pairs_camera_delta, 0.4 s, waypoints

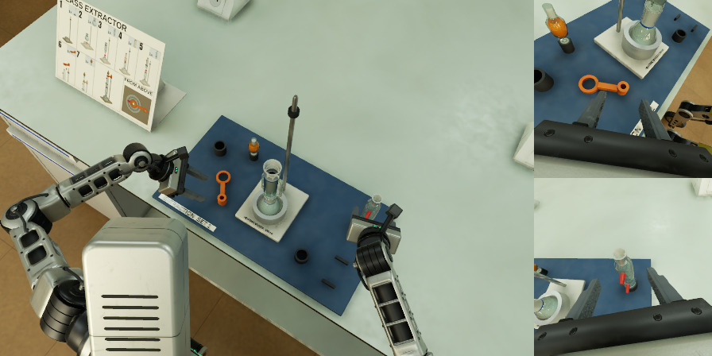R 260 95 1077, 21 -33 92, 95 28 -12, 75. L -184 27 1231, 67 38 64, -5 88 -47, 54. Camera 1193, 3 -48 -88

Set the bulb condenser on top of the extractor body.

R: position x=+20 y=-30 z=+78 rotation rx=+0.3 ry=+0.2 rz=-0.1 | L: position x=+0 y=+0 z=+0
